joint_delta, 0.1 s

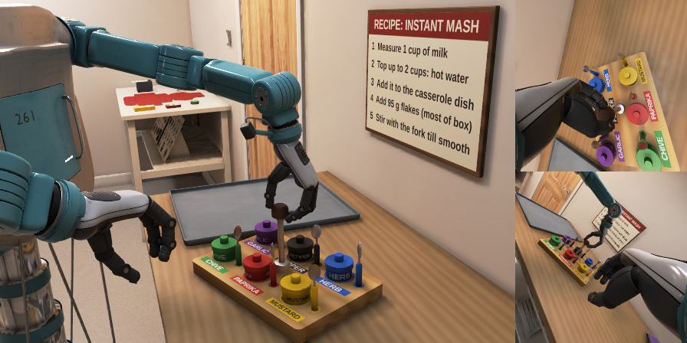R joints 64 75 -73 96 133 -41 -67, 476 -301 233, 18 30 -94, 47 81 34, 28, tips 15 26 125, 24 68 125, 6 69 125. L joints 82 -3 -83 34 69 -78 29, 581 56 166, -45 12 -88, -88 9 46, 30, tips 16 -25 124, 24 -70 125, 6 -70 125. Torso joints 384. Base. Camera 762 -817 530, -24 92 -31, 97 23 -5

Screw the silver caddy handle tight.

R500501500501500500500499t500500500 L505506479511560537207485t501486497i499508499m500507498 B500500500
